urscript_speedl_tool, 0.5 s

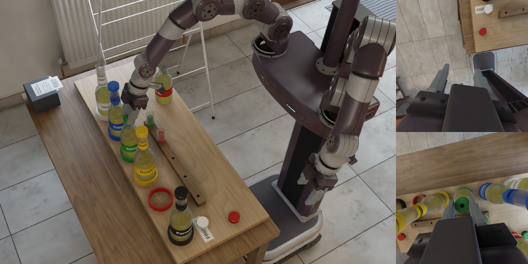R -200 1242 1088, -30 94 -18, -50 1 86, 34. L 359 1142 733, -20 98 -3, -17 -1 98, 60. Base. Camera 1478, 3 77 64, 100 -4 0

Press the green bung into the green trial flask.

speedl(in_tool([-0.014, 0.000, 0.039, 0.00, 0.00, 0.00]), a=5) # right
rq_move(189) # right
speedl(in_tool([-0.003, 0.000, -0.001, 0.00, 0.00, 0.00]), a=5) # left
rq_move(92) # left
set_base([0.000, 0.000, 0.000])
